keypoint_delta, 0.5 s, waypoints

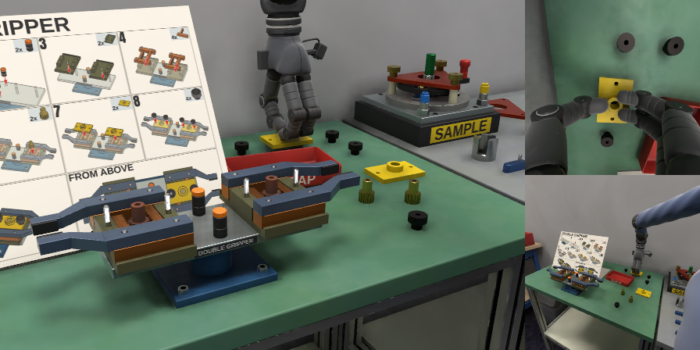R 43 338 1024, 4 100 -5, 46 -6 -89, 13, tips 0 -18 159, 15 16 160, -15 20 161. Camera 362, 0 38 93, 100 0 0

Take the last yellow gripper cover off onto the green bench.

R501512499504499490492500512t500521487i500484491m500478486
